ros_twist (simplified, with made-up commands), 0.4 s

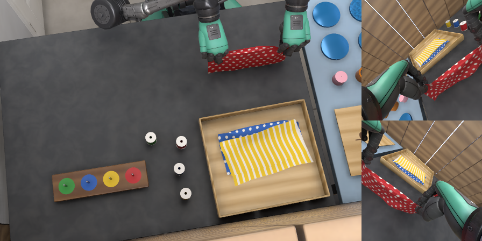R 442 -69 121, 15 0 -99, 99 -3 15, 0, tips 15 29 123, 21 44 124, 7 43 124, -10 43 56, -22 42 51. L 472 121 122, 15 -4 -99, -96 23 -15, 0, tips 16 -31 124, 24 -45 124, 6 -44 124, -10 -43 56, -22 -42 51. Base. Camera 879 -313 1327, -23 7 -97, 27 96 1

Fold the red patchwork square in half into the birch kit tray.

right_twist: {linear: {x: 0.109, y: -0.011, z: 0.138}, angular: {x: -0.01, y: -0.37, z: 0.00}}
right_gripper: {position: 0.000}
right_thumb: {thumb_x: 0.000, thumb_y: 0.000, thumb_z: 0.000}
right_index: {index_x: 0.000, index_y: 0.000, index_z: 0.000}
right_middle: {middle_x: 0.000, middle_y: 0.000, middle_z: 0.000}
right_ring: {ring_x: 0.000, ring_y: 0.000, ring_z: 0.000}
right_little: {little_x: 0.000, little_y: 0.000, little_z: 0.000}
left_twist: {linear: {x: 0.115, y: -0.017, z: 0.126}, angular: {x: -0.08, y: -0.36, z: 0.00}}
left_gripper: {position: 0.000}
left_thumb: {thumb_x: 0.000, thumb_y: 0.000, thumb_z: 0.000}
left_index: {index_x: 0.000, index_y: 0.000, index_z: 0.000}
left_middle: {middle_x: 0.000, middle_y: 0.000, middle_z: 0.000}
left_ring: {ring_x: 0.000, ring_y: 0.000, ring_z: 0.000}
left_little: {little_x: 0.000, little_y: 0.000, little_z: 0.000}
cmd_vel: {linear: {x: 0.000, y: 0.000}, angular: {z: 0.000}}
